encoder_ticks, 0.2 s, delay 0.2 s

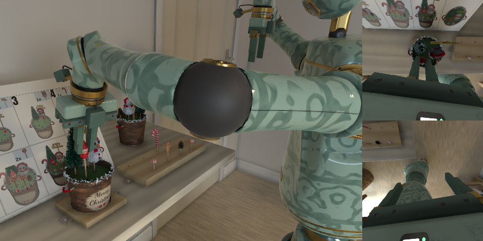R joints 131 56 -70 132 -98 140 -137, 279 -222 1171, 0 0 -100, -17 -99 0, 110. L joints 111 51 -97 87 123 -92 31, 596 298 1010, 23 -13 -97, -52 -85 -1, 15. Torso joints 279. Camera 240 799 1289, 25 -91 -34, -96 -29 5
3534,2689,1255,3553,929,3642,490,110,3315,2631,942,3035,3444,1001,2402,15,279

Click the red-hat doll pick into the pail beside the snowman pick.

3535,2689,1255,3552,929,3643,489,110,3308,2634,913,3041,3424,1045,2385,0,279
